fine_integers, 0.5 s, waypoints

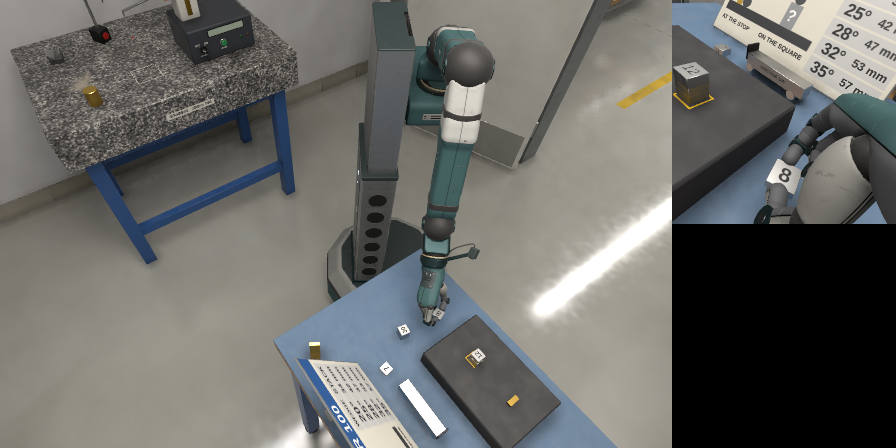R 15 -608 48, 34 -26 -90, -60 -80 0, 10, tips 17 28 106, 18 63 107, 6 43 67. Base. Camera -247 -1083 1047, 0 61 -79, 100 0 0
1527,-60771,4844,27808,-9316,6308,1040,1730,2802,10573,1769,6348,10748,643,4335,6716,0,0,0

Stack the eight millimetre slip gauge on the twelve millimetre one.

9002,-63776,12750,28042,-8160,7059,656,1731,3003,10573,1800,5835,10585,644,4435,6494,-43,0,4
